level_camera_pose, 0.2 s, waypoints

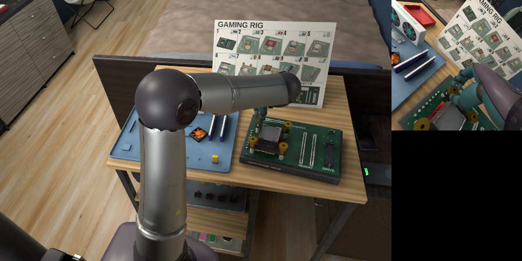R 150 652 652, -4 100 2, 0 -2 100, 16, tips 15 31 124, 23 62 126, 6 60 125, -10 43 56, -22 42 51. Base. Camera 774, -6 73 68, 100 8 0
R538663413496600502500498600016t500500500i500500500m500500500r500500500l500500500 B500500500

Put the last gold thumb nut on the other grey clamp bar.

R537664413496600502500498600001t502517495i498489496m499495498
